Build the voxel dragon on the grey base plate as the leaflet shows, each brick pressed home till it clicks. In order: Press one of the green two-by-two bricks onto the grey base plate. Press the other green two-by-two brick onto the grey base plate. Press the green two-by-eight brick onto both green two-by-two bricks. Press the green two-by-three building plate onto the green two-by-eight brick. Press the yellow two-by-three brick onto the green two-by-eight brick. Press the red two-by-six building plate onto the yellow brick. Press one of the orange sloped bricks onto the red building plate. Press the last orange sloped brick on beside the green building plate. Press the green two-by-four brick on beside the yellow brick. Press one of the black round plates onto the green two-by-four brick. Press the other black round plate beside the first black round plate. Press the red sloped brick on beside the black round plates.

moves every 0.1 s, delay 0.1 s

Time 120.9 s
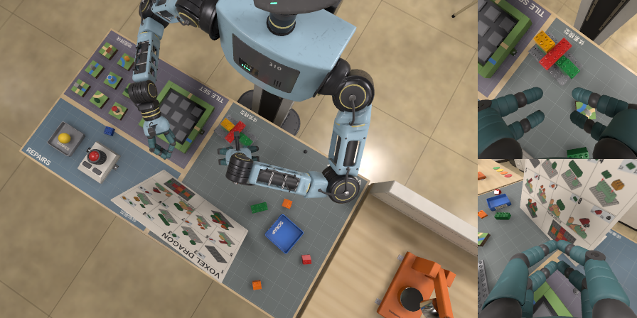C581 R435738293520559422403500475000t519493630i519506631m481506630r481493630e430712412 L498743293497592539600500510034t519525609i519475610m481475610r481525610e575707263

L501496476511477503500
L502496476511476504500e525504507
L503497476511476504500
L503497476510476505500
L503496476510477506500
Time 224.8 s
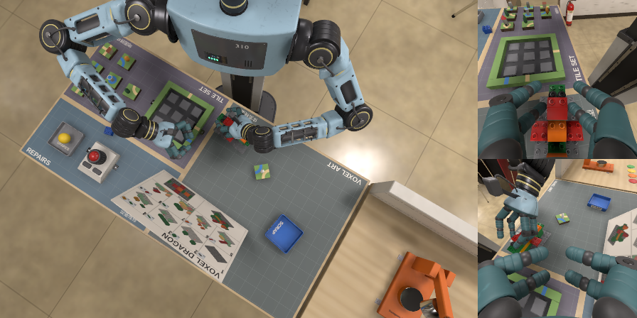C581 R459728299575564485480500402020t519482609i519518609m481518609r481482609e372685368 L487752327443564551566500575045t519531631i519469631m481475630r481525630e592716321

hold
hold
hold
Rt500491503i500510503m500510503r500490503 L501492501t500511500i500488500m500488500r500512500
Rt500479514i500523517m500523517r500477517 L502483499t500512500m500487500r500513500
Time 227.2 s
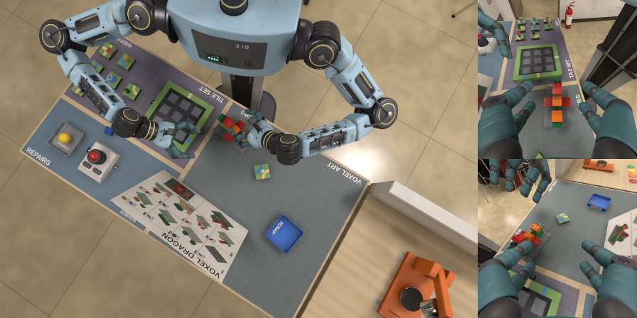C581 R459728299575564485480500402070t519457629i519543629m481543629r481457629e372685368 L502724313443564551566500575069t519543631i519457631m481457631r481543631e602701316

done
